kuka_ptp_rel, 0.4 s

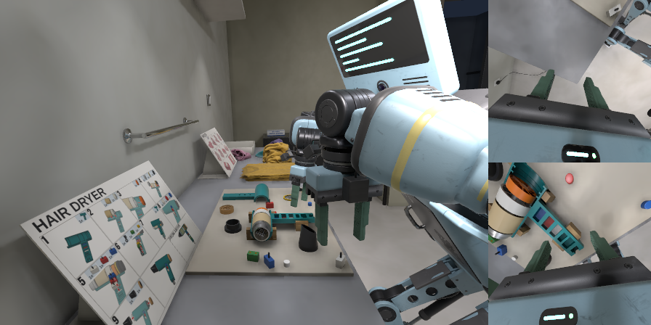R joints 139 25 -95 118 -85 81 -64, 435 -44 98, 13 7 -99, -40 -91 -12, 76. L joints 156 75 -93 128 -66 106 -14, 368 340 194, 0 0 -100, -94 -35 0, 58. Torso joints 291. Base. Camera 441 748 424, 21 -95 -23, -98 -21 -5

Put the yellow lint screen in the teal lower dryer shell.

R: PTP_REL {A1 -0.64, A2 20.03, A3 -2.65, A4 10.29, A5 -8.19, A6 -3.23, A7 -29.57}
L: PTP_REL {A1 0.08, A2 0.06, A3 0.06, A4 0.00, A5 0.06, A6 0.07, A7 -0.03}
